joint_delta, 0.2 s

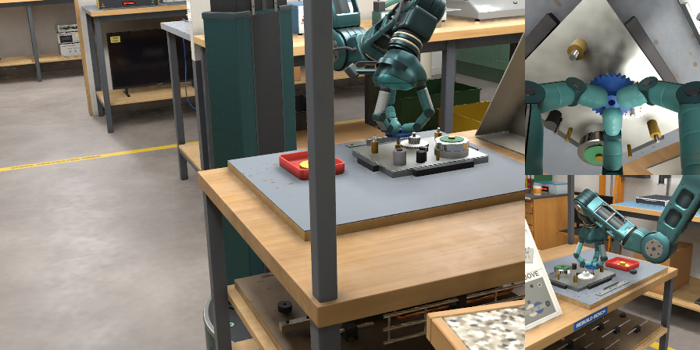R joints 22 18 102 -41 -106 -118, 423 -215 63, 0 0 -100, 19 98 0, 10, tips 0 -14 136, 12 7 136, -11 6 136. Torso joints 652. Base. Camera 1034 -1368 411, -61 73 -31, 78 63 -5

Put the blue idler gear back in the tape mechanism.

R500499493501505505490t500510494i484493487m513493490 B500500500
